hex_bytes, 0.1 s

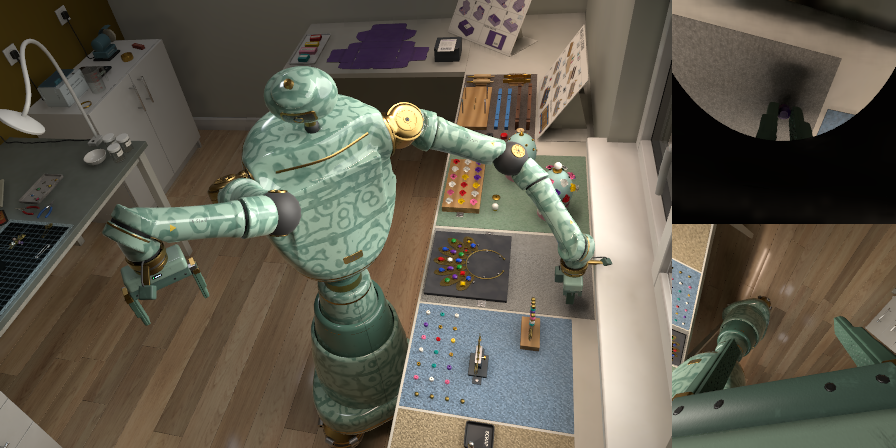R -452 812 694, 0 100 0, -90 0 -44, 110. L 451 1367 1037, 3 100 -1, -26 0 -97, 14. Base. Camera 1397, -11 68 72, 99 16 0

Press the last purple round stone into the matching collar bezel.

80080080080080080000075A79B7C2800800800FF6800800800
